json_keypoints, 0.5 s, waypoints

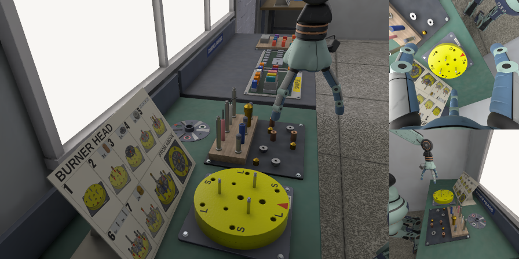R 314 -145 1141, 0 0 -100, 0 100 0, 142, tips 0 -82 147, 71 41 147, -71 41 147. Base. Camera 594 442 1448, -5 -86 -51, -99 9 -5
{"arm": {"points": [313.6, -145.0, 1260.6, 313.6, -226.1, 1140.6, 313.6, -64.0, 1140.5], "thumb": [0.0, -81.8, 146.7], "index": [70.7, 40.8, 146.7], "middle": [-70.7, 40.7, 146.7]}, "base": [0.0, 0.0, 0.000]}

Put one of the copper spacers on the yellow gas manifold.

{"arm": {"points": [313.4, -145.4, 1260.5, 313.4, -226.4, 1140.5, 313.4, -64.3, 1140.5]}, "base": [38.8, -64.4, 0.000]}
